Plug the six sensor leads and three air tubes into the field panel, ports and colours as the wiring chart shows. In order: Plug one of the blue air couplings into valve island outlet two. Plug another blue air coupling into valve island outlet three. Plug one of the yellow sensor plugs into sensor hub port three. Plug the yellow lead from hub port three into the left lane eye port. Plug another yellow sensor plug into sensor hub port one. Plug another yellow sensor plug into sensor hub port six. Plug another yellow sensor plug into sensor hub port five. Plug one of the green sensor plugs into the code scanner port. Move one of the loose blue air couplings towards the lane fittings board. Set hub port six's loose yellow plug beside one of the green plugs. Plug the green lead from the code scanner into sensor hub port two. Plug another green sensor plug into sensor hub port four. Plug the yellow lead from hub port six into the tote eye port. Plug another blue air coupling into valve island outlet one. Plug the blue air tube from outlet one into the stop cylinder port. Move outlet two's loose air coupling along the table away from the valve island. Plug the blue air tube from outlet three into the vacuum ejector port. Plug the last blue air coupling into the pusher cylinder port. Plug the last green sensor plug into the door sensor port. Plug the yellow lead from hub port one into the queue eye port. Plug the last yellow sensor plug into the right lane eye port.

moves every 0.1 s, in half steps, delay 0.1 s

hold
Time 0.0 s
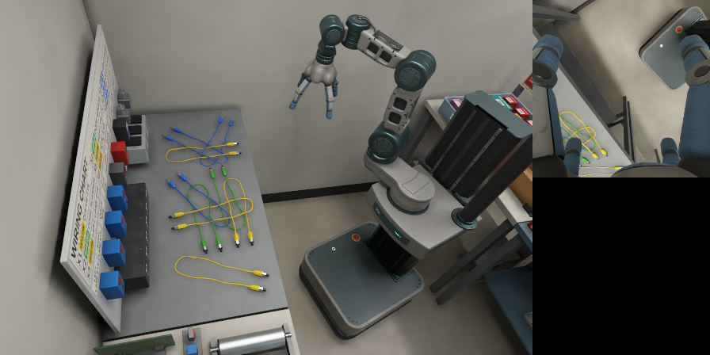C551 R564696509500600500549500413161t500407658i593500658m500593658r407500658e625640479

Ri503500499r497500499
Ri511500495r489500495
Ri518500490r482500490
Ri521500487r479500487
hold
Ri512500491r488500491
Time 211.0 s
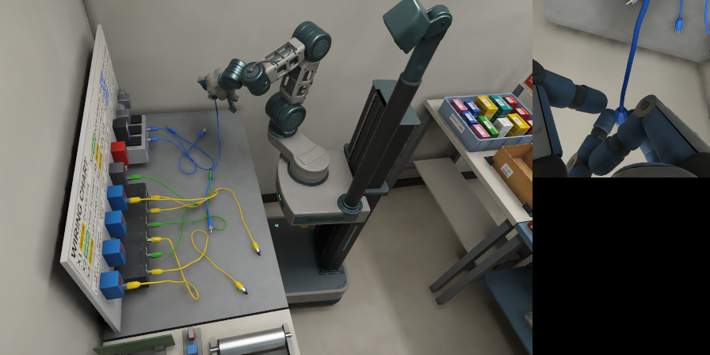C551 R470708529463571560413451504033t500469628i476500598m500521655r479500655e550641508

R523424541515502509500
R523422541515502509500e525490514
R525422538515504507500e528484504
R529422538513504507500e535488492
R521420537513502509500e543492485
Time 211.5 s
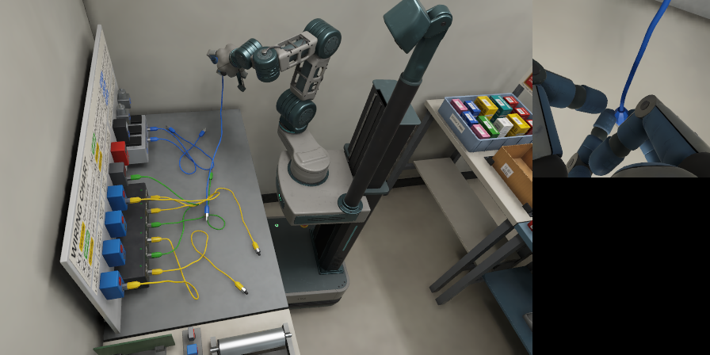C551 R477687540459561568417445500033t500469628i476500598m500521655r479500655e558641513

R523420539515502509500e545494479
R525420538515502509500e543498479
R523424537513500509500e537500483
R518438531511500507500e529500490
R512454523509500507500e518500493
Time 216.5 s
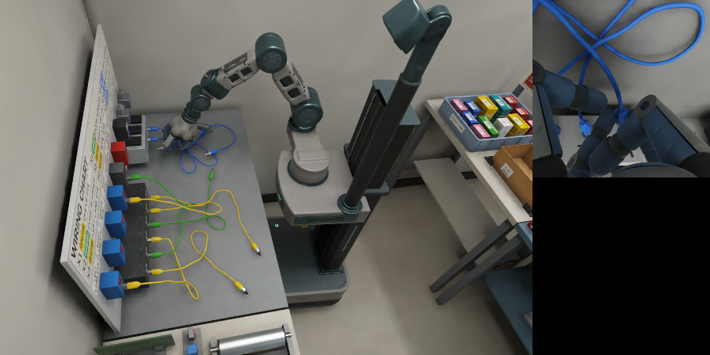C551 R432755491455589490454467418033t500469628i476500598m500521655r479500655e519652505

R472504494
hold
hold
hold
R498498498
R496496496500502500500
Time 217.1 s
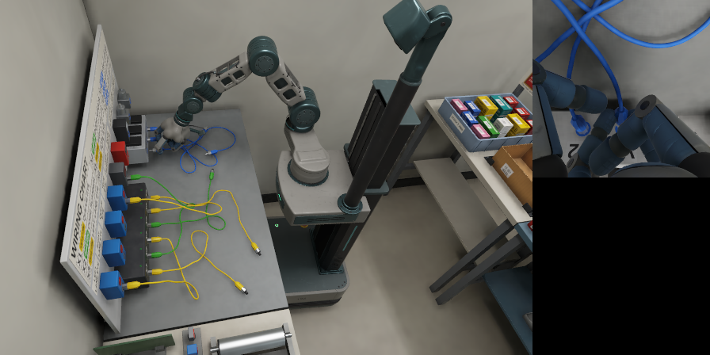C551 R426756489454588490454467418033t500469628i476500598m500521655r479500655e513655504

R494496494
R494500496500502500500
R494500498
R492500499
R492500499
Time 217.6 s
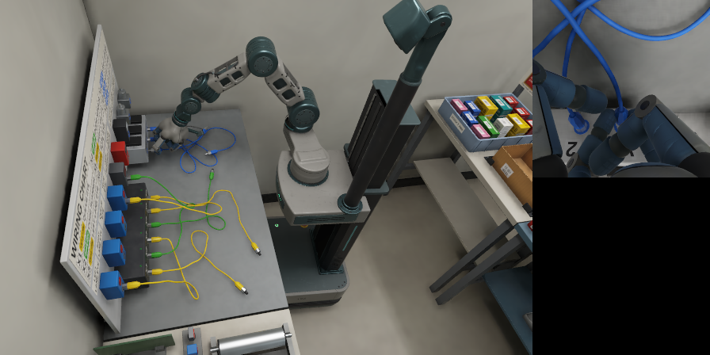C551 R425756489454588491453467418033t500469628i476500598m500521655r479500655e512655503

R494500498
R496498500
hold
hold
R494500498
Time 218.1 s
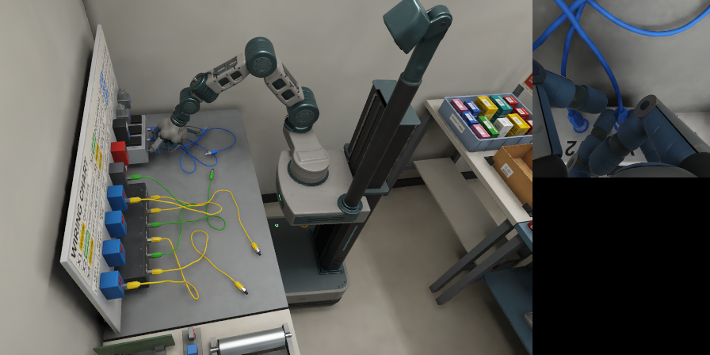C551 R424756489454588491453467418033t500469628i476500598m500521654r479500655e511655503

R488500497
R486502495
R486502495
R486500495
R482500495
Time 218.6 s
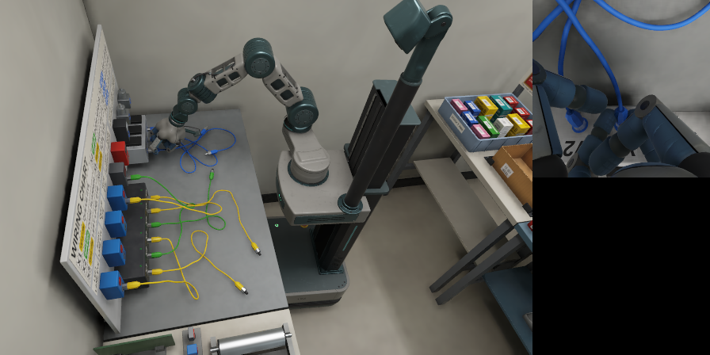C551 R422756488454588491453467418033t500469628i476500598m500520654r479500655e510656502

R480500495
R480500495
R484500495
hold
R492500497
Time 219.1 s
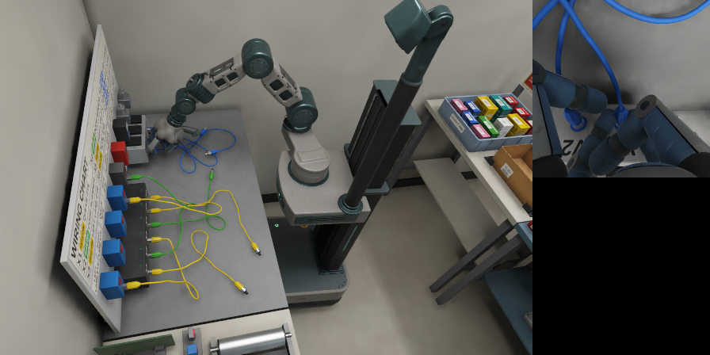C551 R421756488454588491452467418032t500469628i476500598m500520654r480500655e508657502

R498498498
R498500498
hold
R496500498
hold
Rm500505499r495500499
hold
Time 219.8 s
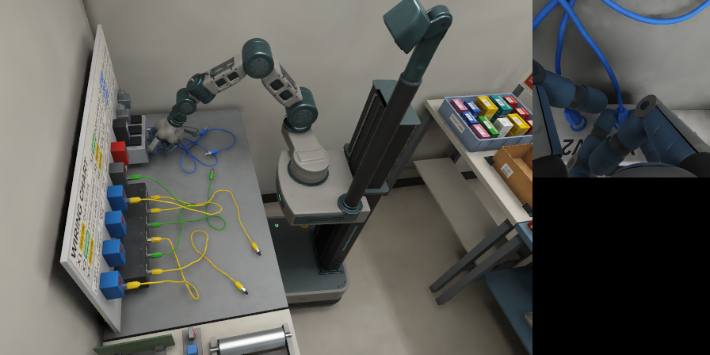C551 R421756488454588491453467418033t500469628i476500598m500521654r479500655e509656502

Rm500505499r495500499
Rm500505499r495500499
Rm500507500r493500500
Rm500505502r495500502
Rm500500502r498500502
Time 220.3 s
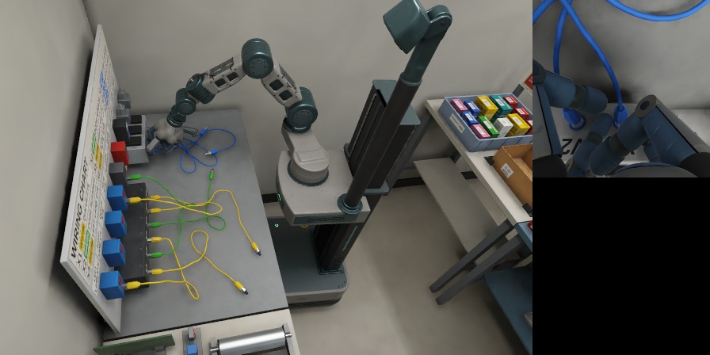C551 R421756488454588491453466418042t500469628i476500598m500529653r470500654e509656502

Rr501500502
Rm500498502r501500502
Rm500500502r500500502
Rm500501502
Rm500502502
Rm500501501
R504498502
R522488504
R547478509502498498500
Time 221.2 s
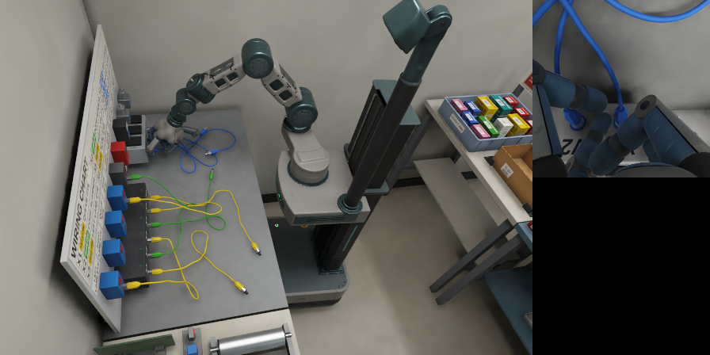C551 R421756488454588491453467418043t500469628i476500598m500531657r469500658e509656502

R573478517502496498500
R592488526500492498500
R602498531500492496500
R605504533500492496500e578480523
R603508533502490496500e577484519
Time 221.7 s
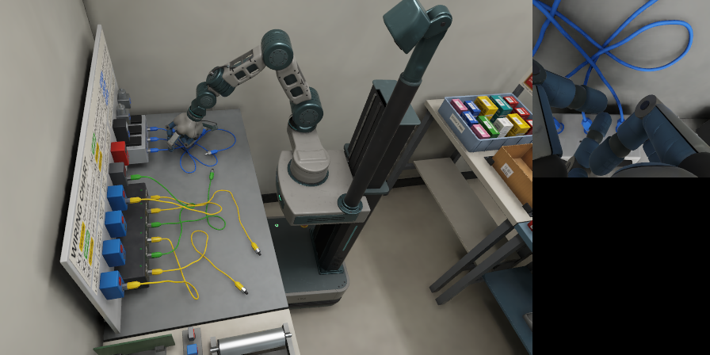C551 R441752493455589490456468416043t500469628i476500598m500531657r469500658e526648506

R605510533502490496500e573484517
R605508533500492496500e573484515
R602508531500492496500e571484513
R592508530500492496500e565492510
R574508525500494496500e555494506
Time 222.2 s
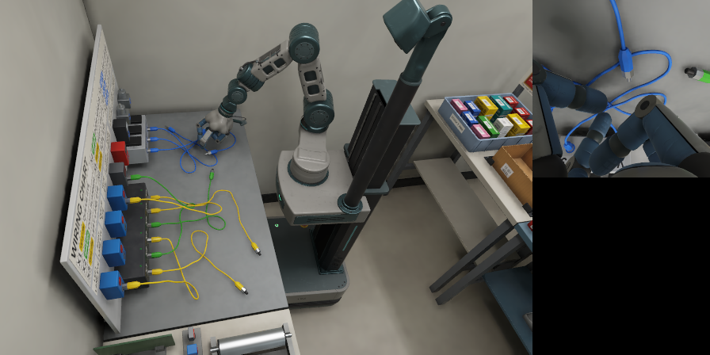C551 R469754502458590487462470413043t500469628i476500598m500531657r469500658e547644510

R549504515500496496500
R525502508
R508502503
hold
hold
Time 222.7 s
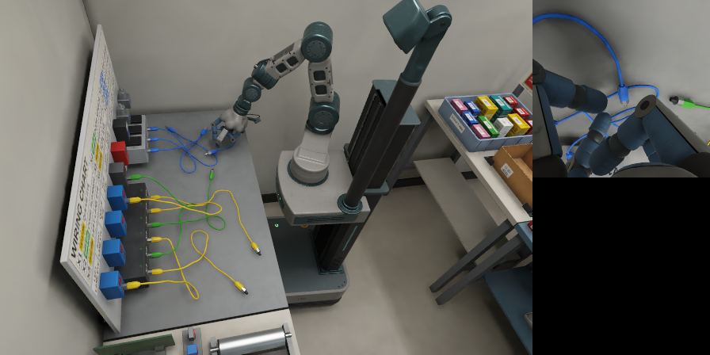C551 R481755506460591486464470411043t500469628i476500598m500531657r469500658e555643511

hold
R492518499500492502500
R488536497498484502500
R484546497498484502500
R486546497498486502500
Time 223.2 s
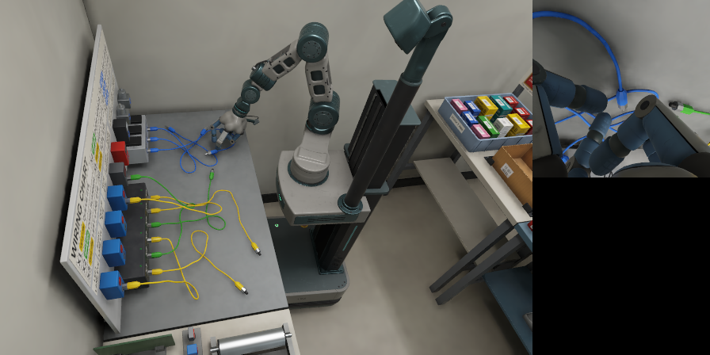C551 R480759505461590483470470410043t500469628i476500598m500531657r469500658e550644513

R492536499
R496522498500498502500
R500512498
R500508500
hold
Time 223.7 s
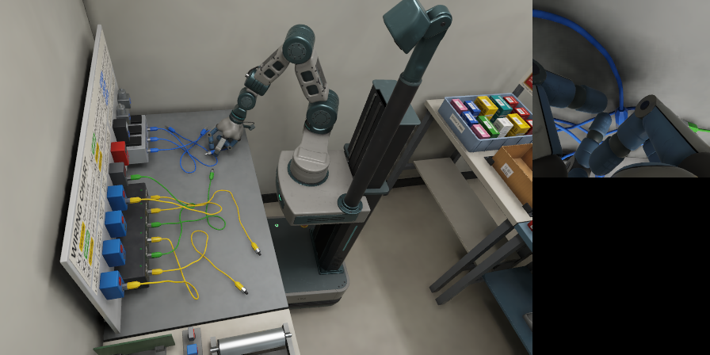C551 R478768505461590480476469408043t500469628i476500598m500531657r469500658e541649515

R500500500
hold
hold
Rm500495501r505500501
Rm500493499r508500499
